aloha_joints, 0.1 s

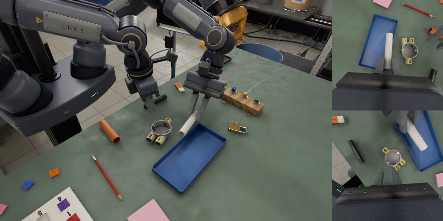R joints -18 45 15 77 -27 64 -15, 525 18 112, 8 12 -99, 84 -54 0, 22. L joints 3 56 16 52 -4 70 -80, 643 85 88, 3 -50 -86, -100 -6 0, 19. Torso joints 477. Camera 831 -334 521, -42 60 -68, 82 58 0
[0.048, 0.984, 0.280, 0.910, -0.064, 1.220, -1.391, 0.17, -0.323, 0.785, 0.268, 1.344, -0.477, 1.122, -0.267, 0.20, 0.477]

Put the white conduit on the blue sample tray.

[-0.009, 1.104, 0.271, 0.780, -0.074, 1.218, -1.364, 0.00, -0.312, 0.745, 0.275, 1.341, -0.463, 1.165, -0.288, 0.20, 0.477]
